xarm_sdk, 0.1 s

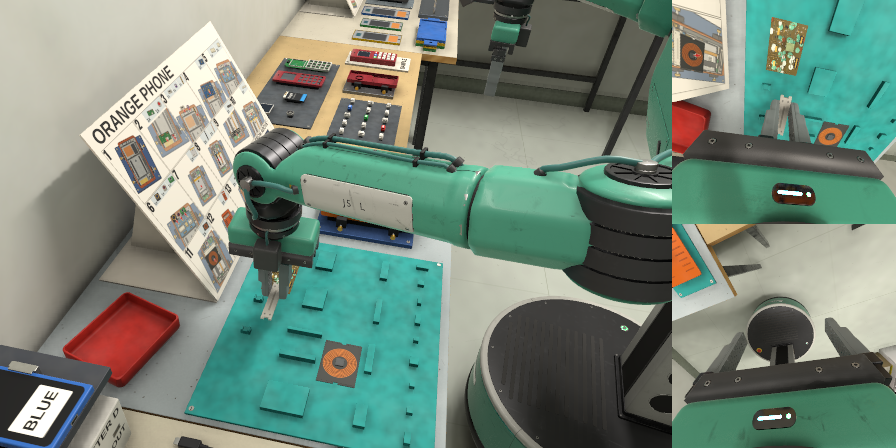R 439 -104 959, 0 0 -100, 0 -100 0, 110. L 649 519 855, 1 -1 -100, -99 -17 -1, 14. Base. Camera 423 982 1406, 23 -73 -64, -94 -34 6
right.set_servo_cartesian([439.2, -104.2, 959.2, 179.8, 0.1, 0.0])
right.set_gripper_position(850)
left.set_servo_cartesian([649.5, 518.8, 854.8, -179.5, -0.4, -80.4])
left.set_gripper_position(106)
base.move(0.0, 0.0, 0.0)

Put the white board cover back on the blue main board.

right.set_servo_cartesian([439.3, -104.3, 958.9, 179.9, 0.1, 0.0])
left.set_servo_cartesian([644.6, 471.4, 859.6, -179.6, -0.3, -80.5])
left.set_gripper_position(0)
base.move(-0.1, -0.1, 0.0)
